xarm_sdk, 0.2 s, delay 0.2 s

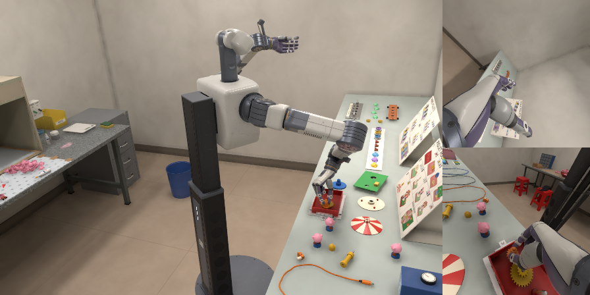R 308 -332 57, -13 -44 -89, -97 23 3, 4, tips 15 33 124, 16 58 126, 7 45 63, -10 43 56, -22 42 51. L 540 184 662, 82 -57 3, -54 -76 36, 96, tips 15 12 123, 21 -106 124, 4 -106 125, -13 -107 122, -28 -104 102. Base. Camera -666 -1398 990, 38 82 -42, 89 -45 -8
right.set_servo_cartesian([308.4, -332.1, 57.5, 178.3, -27.4, -102.3])
right.set_gripper_position(32)
right.move_thumb(15.4, 33.2, 124.2)
right.move_index(15.7, 58.4, 125.5)
right.move_middle(6.6, 45.2, 62.7)
right.move_ring(-10.1, 43.3, 55.8)
right.move_little(-21.8, 41.6, 51.0)
left.set_servo_cartesian([540.1, 183.5, 661.8, 85.3, -68.9, 59.7])
left.set_gripper_position(850)
left.move_thumb(15.0, 12.0, 123.1)
left.move_index(21.1, -105.6, 124.2)
left.move_middle(3.9, -106.2, 125.3)
left.move_ring(-12.6, -106.9, 121.5)
left.move_little(-28.1, -104.4, 102.2)
base.move(0.0, 0.0, 0.0)

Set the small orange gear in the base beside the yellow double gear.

right.set_servo_cartesian([308.3, -331.7, 41.7, 178.3, -27.3, -102.3])
right.set_gripper_position(0)
right.move_thumb(15.4, 41.2, 121.2)
right.move_index(17.7, 49.4, 122.5)
right.move_middle(6.6, 45.3, 63.2)
right.move_ring(-10.3, 43.6, 55.5)
right.move_little(-21.2, 40.8, 51.2)
left.set_servo_cartesian([540.5, 183.6, 661.9, 85.3, -68.9, 59.7])
